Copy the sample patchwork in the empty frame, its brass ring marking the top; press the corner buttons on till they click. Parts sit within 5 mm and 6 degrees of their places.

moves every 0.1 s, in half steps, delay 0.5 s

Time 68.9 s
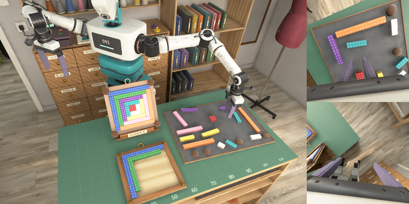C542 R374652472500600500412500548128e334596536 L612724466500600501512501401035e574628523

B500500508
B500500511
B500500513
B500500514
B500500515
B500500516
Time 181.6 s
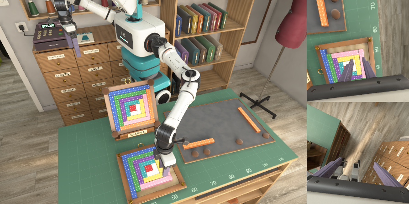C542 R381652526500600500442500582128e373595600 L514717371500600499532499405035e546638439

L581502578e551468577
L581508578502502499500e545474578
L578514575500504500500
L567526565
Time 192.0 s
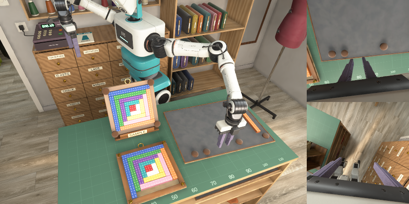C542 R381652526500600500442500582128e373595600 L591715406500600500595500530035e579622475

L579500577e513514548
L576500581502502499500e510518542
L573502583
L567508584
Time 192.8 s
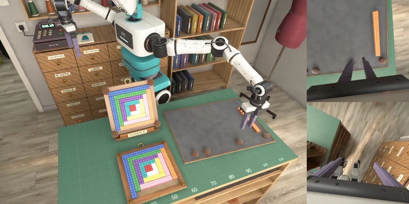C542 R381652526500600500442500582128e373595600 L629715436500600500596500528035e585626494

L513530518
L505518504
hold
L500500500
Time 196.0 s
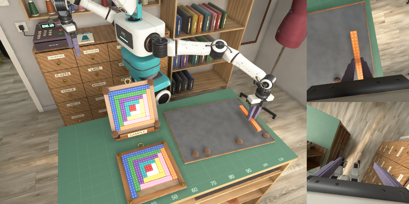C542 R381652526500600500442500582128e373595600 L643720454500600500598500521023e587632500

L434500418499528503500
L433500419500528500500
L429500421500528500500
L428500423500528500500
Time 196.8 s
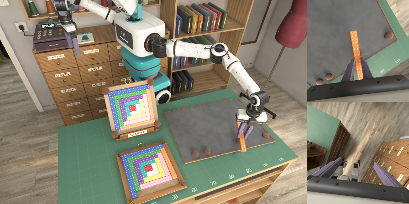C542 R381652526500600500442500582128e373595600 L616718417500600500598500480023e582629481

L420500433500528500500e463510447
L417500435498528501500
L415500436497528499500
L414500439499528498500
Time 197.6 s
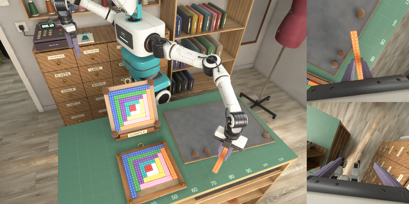C542 R381652526500600500442500582128e373595600 L582718386500600500581501441023e569632458

L419506454498524501500
L431510464497520499500
L451514475499514498500
L473516485500508500500
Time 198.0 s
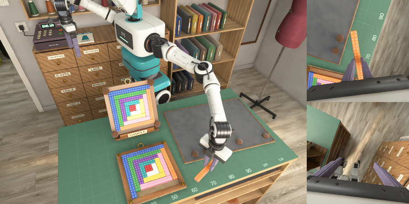C542 R381652526500600500442500582128e373595600 L565718374500600500569500427023e557635446

L489512493
hold
hold
hold
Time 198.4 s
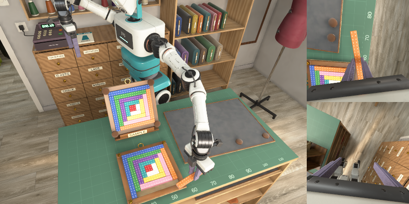C542 R381652526500600500442500582128e373595600 L545719363500600500552500414023e542639437

B500500495
B500500481
L497500502 B500500463
R498500504 L494498501 B500500451
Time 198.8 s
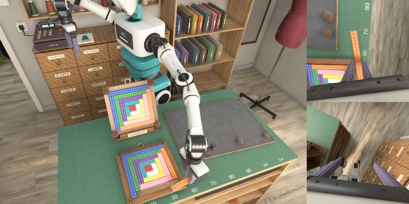C542 R381652526500600500442500582128e373595600 L541721361500600500549500413023e536641435

B500500450
B500500459
B500500476
R501500497 L503502498
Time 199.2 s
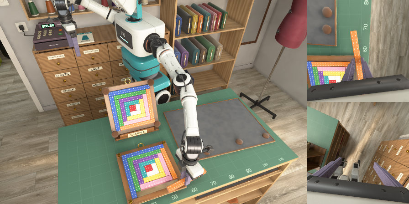C542 R381652528500600500444500583128e374595603 L536722360499600500547500412023e534641434

R502500496 L504502500
L503500501
R500500500
hold
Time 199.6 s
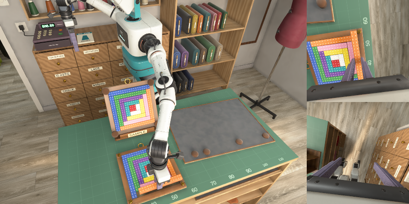C542 R376652545500600500457500590128e380595618 L504721355500600500533500406023e514641428

hold
hold
L501512497
L501522497
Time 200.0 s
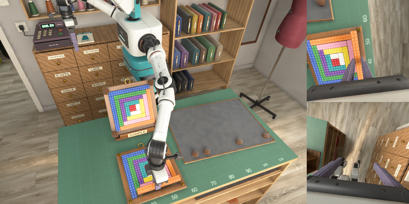C542 R377652545500600500458500591128e381595619 L504721354500600500533500405023e513641428

L501524497
L499518498
L496510500
L493504504
L493500504
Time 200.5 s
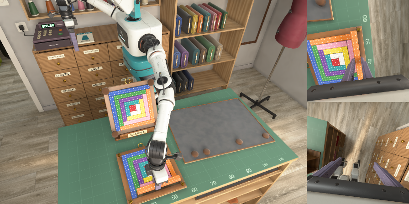C542 R376652545500600500458500591128e381595619 L504722354500600500533500406023e512641428

hold
L498504501
L498508501
L500510500
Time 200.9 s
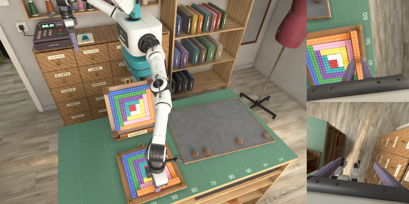C542 R376652545500600500458500591128e381595619 L504726354500600500533500405023e509644427

L502508499
hold
hold
hold
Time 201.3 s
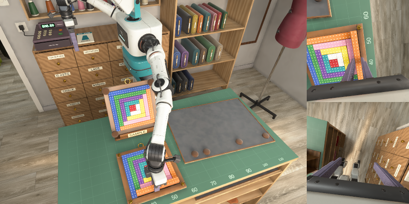C542 R376652545500600500458500591128e381595619 L503727354500600500533500405023e511643428

hold
L502500499500500500510
L502500499500500500509
hold
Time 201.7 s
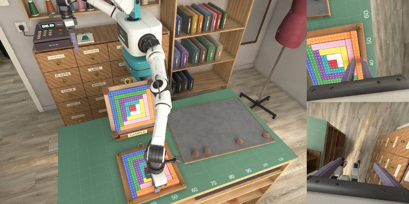C542 R376652545500600500458500591128e381595619 L503728354500600500533500405023e509645428

hold
hold
hold
hold
hold
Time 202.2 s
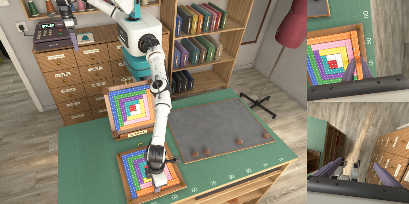C542 R376652545500600500458500591128e381595619 L504728354500600500533500405030e509645427

L501482502500500500519
L507464508
L526456522
L542456538
L557464551
L565474562
L568484567
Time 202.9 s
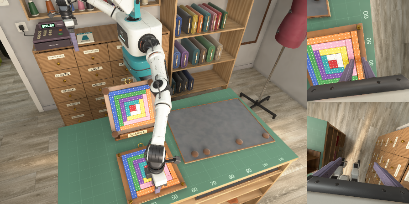C542 R376652545500600500458500591128e381595619 L503727354500600500533500405032e510644428

L571490568e584476558
L571496568e575484558
L571500568
L571502568
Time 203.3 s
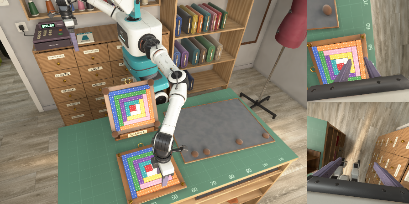C542 R376652545500600500458500591128e381595619 L512718362500600499533499406051e531635433

L573502567
L573508567
L572516565e542494566
L561526557
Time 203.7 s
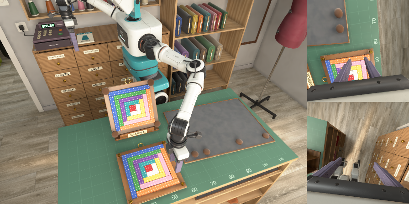C542 R376652545500600500458500591128e381595619 L527715376500600499533499406051e551630446

L549532546
L532534528
L515532514
L506520506
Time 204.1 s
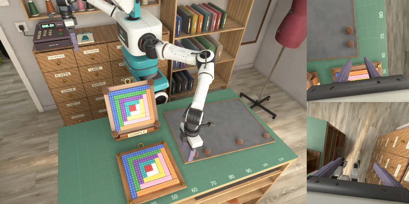C542 R376652545500600500458500591128e381595619 L543716391500600499533499405051e563626460

hold
hold
hold
hold
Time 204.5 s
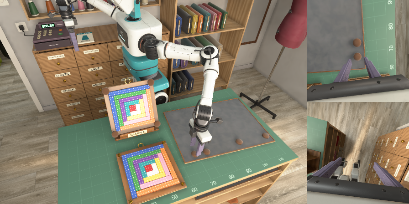C542 R376652545500600500458500591128e381595619 L554723401500600500533500405051e568626469

L498520497
L497536495
L498534497e497520490
L500522500
L501510502
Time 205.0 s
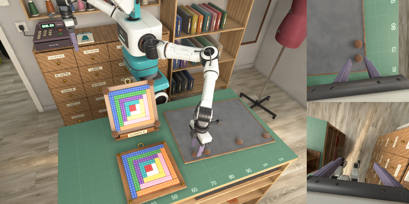C542 R376652545500600500458500591128e381595619 L555725402500600500533500405051e568627469

hold
hold
L499500498500500500460
L499500498500500500460
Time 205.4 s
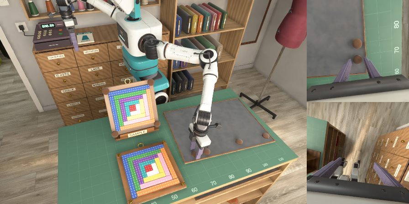C542 R376652545500600500458500591128e381595619 L555731401500600500533500405051e567630467

L498500501500500500460
hold
L500500500500500500460
hold
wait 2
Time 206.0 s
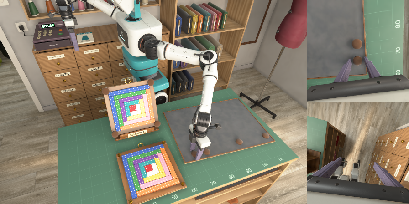C542 R376652545500600500458500591128e381595619 L555732401500600500533500405051e567631467

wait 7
L498484501
L497466502
L484452509
L465446515
L442454524500500500500e504476516
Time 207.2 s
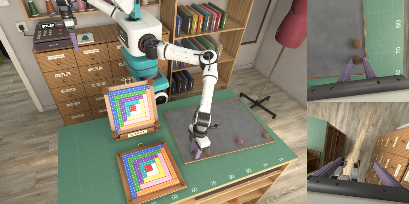C542 R376652545500600500458500591128e381595619 L555732401500600500533500405037e567630467

L426468531e502480511
L418482533e498486501
L416492534e496494493
L413498534
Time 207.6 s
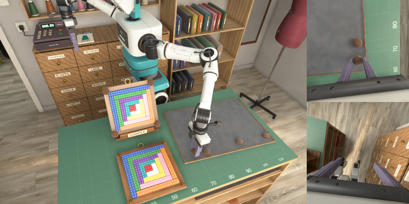C542 R376652545500600500458500591128e381595619 L553726402500600500533500405037e568627469

L416504534
L425510529
L436516525
L459522517
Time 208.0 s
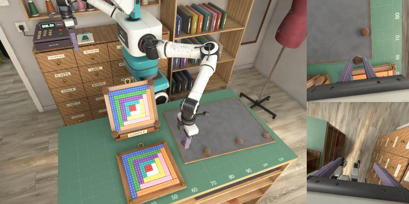C542 R376652545500600500458500591128e381595619 L540718407500600499533499405037e568622471

L478522510
L493512504
L498504501
hold
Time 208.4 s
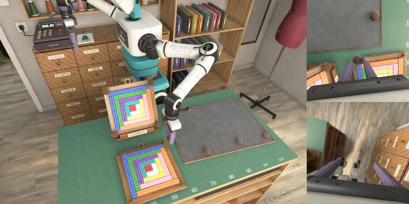C542 R376652545500600500458500591128e381595619 L520719415500600500533499405037e566621467

hold
L499508498
L499516498
L501516497e501512497
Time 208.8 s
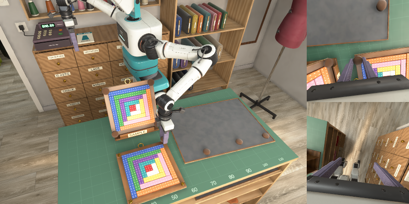C542 R376652545500600500458500591128e381595619 L514723418500600500533500405037e564622463

L502512499e498510497
L500514500
L500516500
L500516500
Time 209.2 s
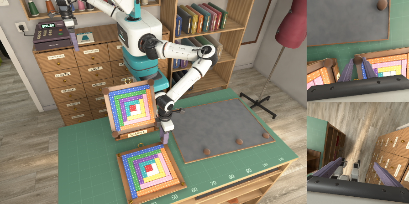C542 R376652545500600500458500591128e381595619 L514724418500600500533500405037e564622463

L500518500
hold
hold
hold
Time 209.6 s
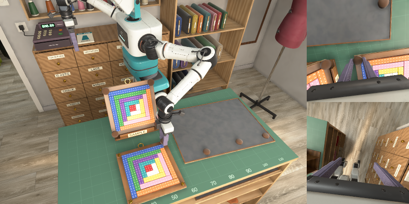C542 R376652545500600500458500591128e381595619 L514727417500600500533500405037e563623462

hold
L500508500
L500498500
hold
L500496500
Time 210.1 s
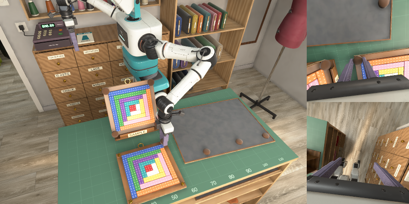C542 R376652545500600500458500591128e381595619 L514727417500600499533499405037e563623461

hold
hold
L500498500500500500510
L500498500500500500509
hold
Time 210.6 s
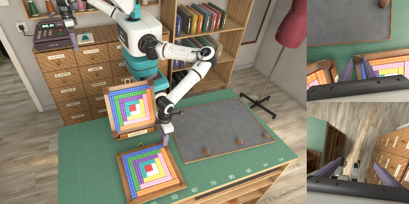C542 R376652545500600500458500591128e381595619 L514727417500600500533500405037e563623461

hold
hold
L500500500
hold
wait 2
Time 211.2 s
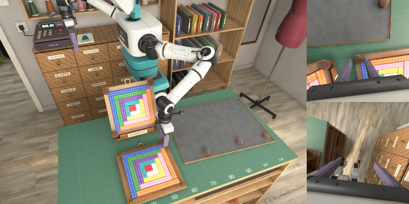C542 R376652545500600500458500591128e381595619 L514727417500600500533500405047e563623461

hold
L502482499500500500504
L511464498
L535458494e518494531
L562460488e525496543
L581468481
L590480481
L593490481502500499500
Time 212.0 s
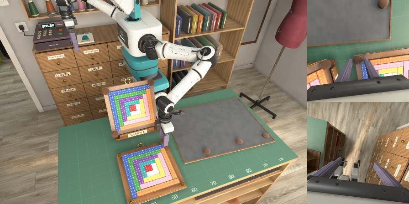C542 R376652545500600500458500591128e381595619 L514725417500600500533500405046e563622462

L595496480e510508522
L594500479
L595504480
L595510480
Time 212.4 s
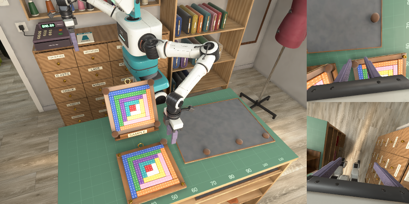C542 R376652545500600500458500591128e381595619 L526717415500600500533500405050e568621471

L590518481
L578526483e502528496
L561534486
L537534493
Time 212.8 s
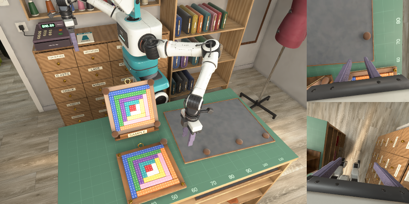C542 R376652545500600500458500591128e381595619 L547715410500600501533501405050e570622476

L516528496
L505516497
L502506499
hold
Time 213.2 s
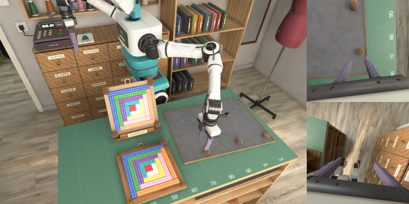C542 R376652545500600500458500591128e381595619 L566719406499600501533501405050e571626476

hold
L497518499
L495534499498500501500
L496534498
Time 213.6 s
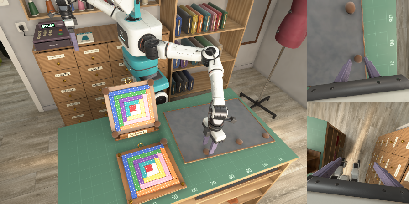C542 R376652545500600500458500591128e381595619 L571725405500600501533501405050e571630475

L500522500
L500510500
hold
hold
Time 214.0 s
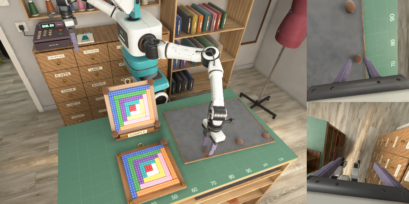C542 R376652545500600500458500591128e381595619 L571728405500600500533500405050e571630474

L500500500500500500460
L500500500500500500460
L500500500500500500460
hold
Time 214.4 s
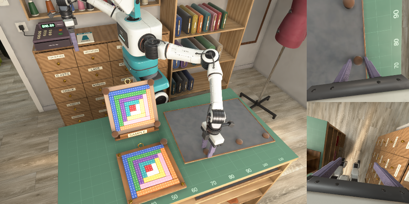C542 R376652545500600500458500591128e381595619 L571732405500600500533500405050e570633473

hold
L500500500500500500463
hold
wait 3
L500482500
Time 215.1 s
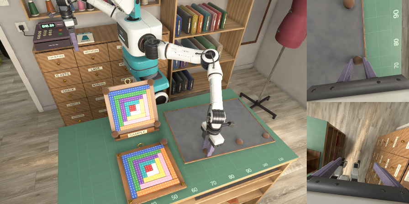C542 R376652545500600500458500591128e381595619 L571732405500600500533500405036e570633473

L498464497
L486452483
L468448465e489486476
L455456445502500499500e478492457
L447470431e468502440
L441482425
L438492425
